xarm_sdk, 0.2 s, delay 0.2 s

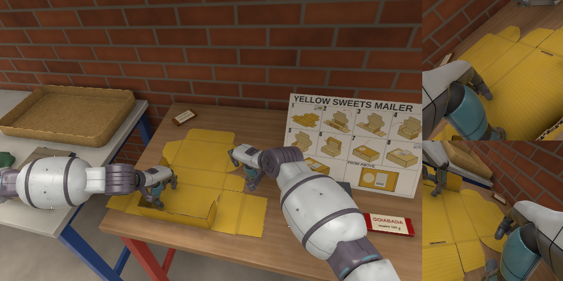R 826 -201 78, 16 16 -97, 64 73 23, 26, tips 24 26 133, 25 91 135, 9 54 93. L 719 56 23, 1 0 -100, -98 20 -1, 40, tips 22 -17 153, 21 -99 155, 9 -54 93. Base. Camera 239 -357 835, 66 28 -69, 28 -95 -12
right.set_servo_cartesian([825.7, -200.5, 78.1, 166.9, 0.8, 138.4])
right.set_gripper_position(186)
right.move_thumb(23.9, 25.9, 133.2)
right.move_index(24.6, 90.6, 135.0)
right.move_middle(8.6, 54.1, 92.7)
left.set_servo_cartesian([719.5, 56.1, 22.9, -179.5, 0.0, -101.4])
left.set_gripper_position(283)
left.move_thumb(21.7, -16.7, 152.9)
left.move_index(21.1, -99.1, 154.7)
left.move_middle(8.6, -54.3, 92.7)
base.move(0.0, 0.0, 0.0)

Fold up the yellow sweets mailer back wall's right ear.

right.set_servo_cartesian([847.3, -200.0, 13.3, 168.6, 0.4, 145.9])
right.move_thumb(24.3, 25.9, 132.6)
right.move_middle(8.6, 54.4, 93.0)
left.set_servo_cartesian([717.9, 56.5, 6.9, -180.0, 0.2, -101.3])
left.set_gripper_position(337)
left.move_thumb(23.7, -12.5, 153.9)
left.move_index(21.3, -104.7, 155.4)
left.move_middle(8.6, -54.5, 93.1)
base.move(0.1, 0.1, 0.0)
